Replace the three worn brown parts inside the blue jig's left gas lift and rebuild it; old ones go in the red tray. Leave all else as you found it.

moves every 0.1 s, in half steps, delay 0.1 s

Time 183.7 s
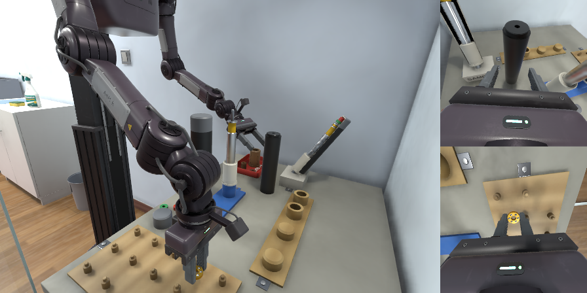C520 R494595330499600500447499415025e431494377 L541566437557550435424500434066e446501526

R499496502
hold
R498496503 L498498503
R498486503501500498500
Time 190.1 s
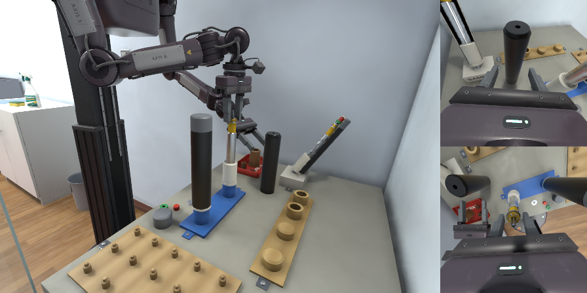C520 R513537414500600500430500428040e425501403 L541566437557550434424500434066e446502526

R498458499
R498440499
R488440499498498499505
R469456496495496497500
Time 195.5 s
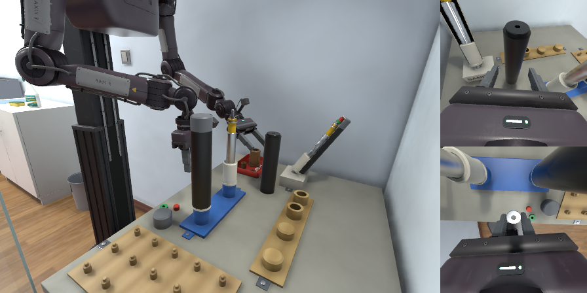C520 R482575405506600497459500409030e390501399 L541566437557550434424500434066e446502526

R498392506495504489500
R497392505495504489500
R498392506495502489500
R504394508496504492500e514498471
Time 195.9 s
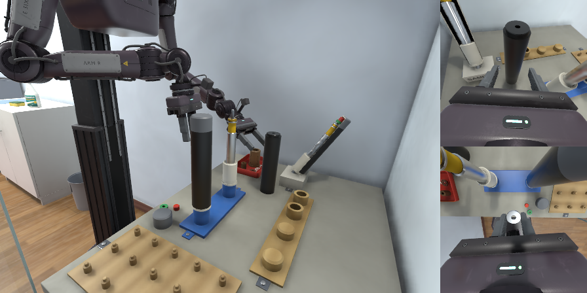C520 R482548407515599493456501410030e385499392 L541566437557550434424500434066e446502526

R514398507496504495500e535506487
R540416512499506502500e572520519
R570438518504506508500e607526545
R590462520508506513500
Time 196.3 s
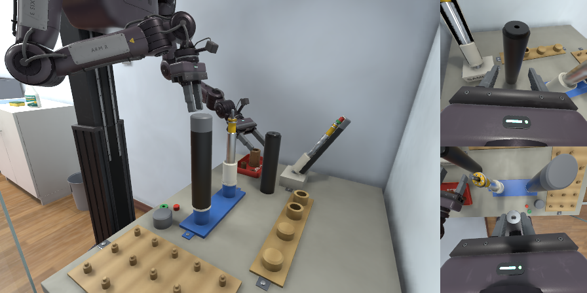C520 R488527409516598491453500412030e394501389 L540566437557550434424500434066e446501526

R595482520511506517500
R586492519511506517500
R569496515508506513500
R544504510504502508500
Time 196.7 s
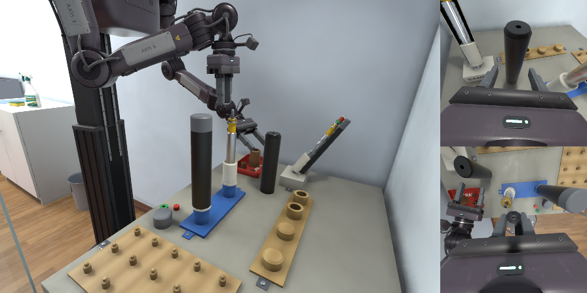C520 R509524413503600498449500414030e420502401 L541566437557550434425500434066e446502526

R519510503503500502500
R504508501
hold
hold
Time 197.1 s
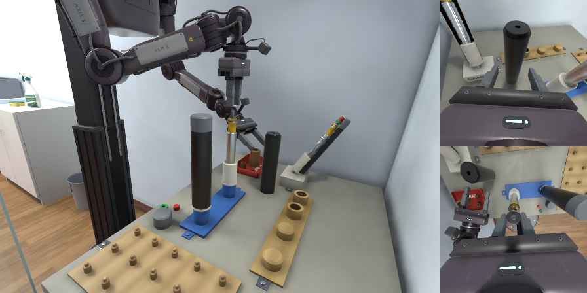C520 R513525415501600500448500414030e428500404 L541566437557550434424500434066e446502526

hold
R498506496
R498512496
R497514498
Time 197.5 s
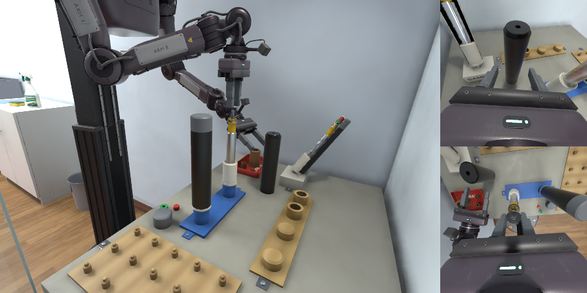C520 R513526414501600500448500414030e428500404 L541566437557550434424500434066e446502526

R497516498
R498524499
R497530501
R497526501
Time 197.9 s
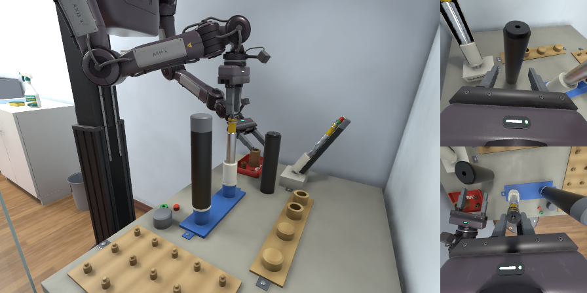C520 R513530414501600500448500414030e426501404 L541566437557550434424500434066e446502526

R498520499500500500500
hold
hold
hold
R498502499500500500514
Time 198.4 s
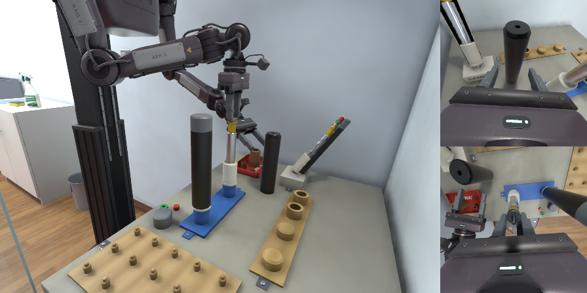C520 R513535414500600500448500414030e425501404 L541566437557550434424500434066e446502526

hold
hold
hold
hold
hold
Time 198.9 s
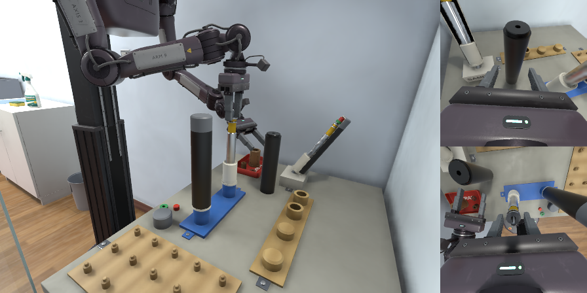C520 R513535414500600500448500414044e425501404 L541566437557550434424500434066e446502526

R497490501 L499502497
R497476501 L507508490
R496458499 L512514482
R496442499 L517520475502502501500
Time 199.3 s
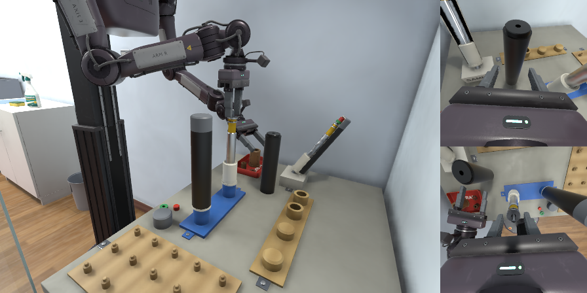C520 R513532414500600500448500414044e426501404 L542567436557549434425500434066e447502525

R481446497497502498494 L520520470
R455466492496502492500 L522518471500500500500
R428488485493500488500 L519516472
R409500482489500483500 L518512473
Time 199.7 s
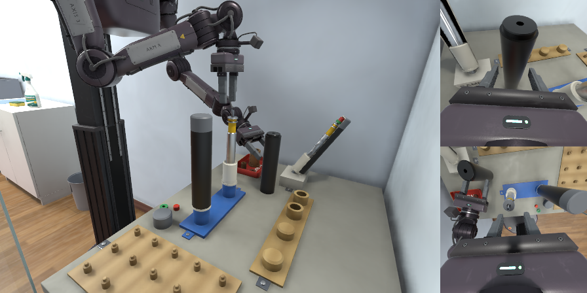C520 R507522413505600498448500415044e423501402 L548572430556550434424500435066e453502517

R400512481488500482500 L517508475
R400526481490500486500 L513506480
R412544480494500491500 L508504488500500500460
R428568478 L504502498500500500460
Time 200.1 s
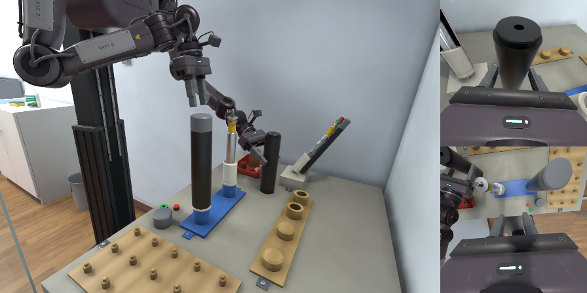C520 R486527408517598490448500415038e398501389 L551574425556550434424500435066e459501510

R444584479502502504500 L499500502500500500460
R456594483506502509500 L499498502
R463598483505500511500 L499498502500500500460
R465600481505500511500 L497498501500500500490
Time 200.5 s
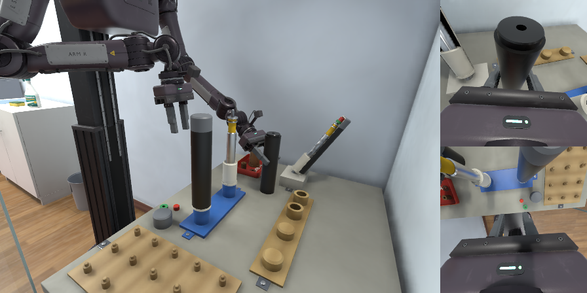C520 R474546403513599492447500415038e379496388 L552575425556550434424500435053e460500510

R465600481506500509500 L497498501500500500490
R463598483506500509500 L497498501500500500490
R463598483506500509500
R466598482506500509500
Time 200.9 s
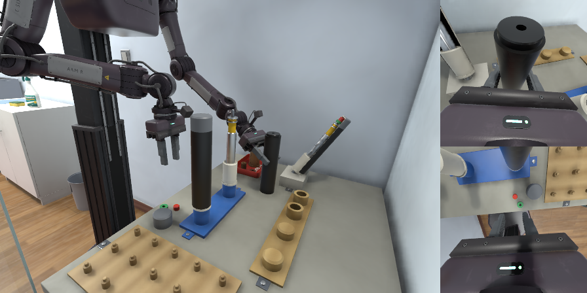C520 R467569399505600497447500415038e375496400 L551575425556550434424500435053e460500510

R474594485504500508500
R482582491502500504500
R489564495501500503500e522508493
R496542499e518506491
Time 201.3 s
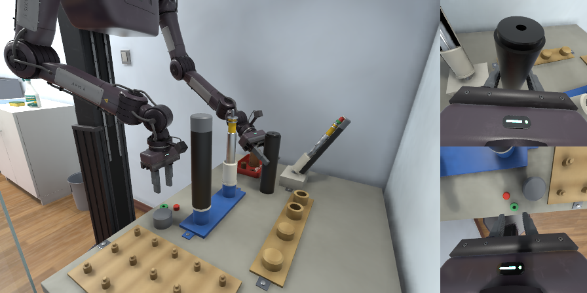C520 R462587396500600500447500415038e378498406 L551575425556550434424500435053e460500510

R498522499e511504495
Re504502498
hold
hold
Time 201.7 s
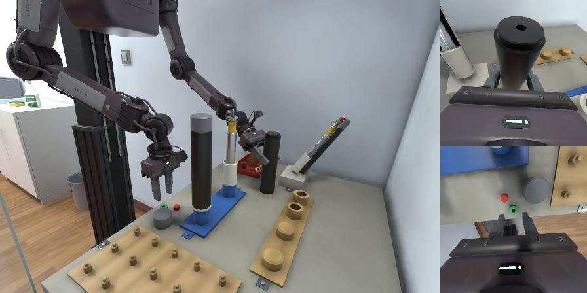C520 R462593396500600500447500415038e381499404 L551575425556550434424500435053e460500510

hold
hold
R499500502
hold
R499500502
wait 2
L500486500
L500470500
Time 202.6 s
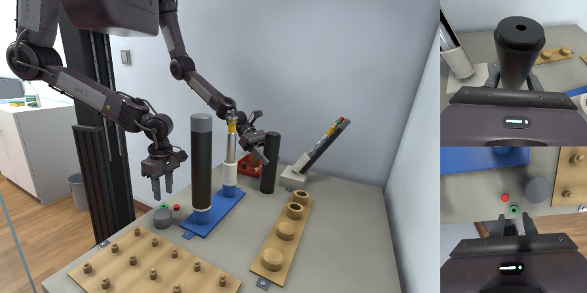C520 R462594396500600500447500415038e381499404 L551575425556550434424500435053e460500510

L501436498
L498410499
L492394502499502497500
L490388501
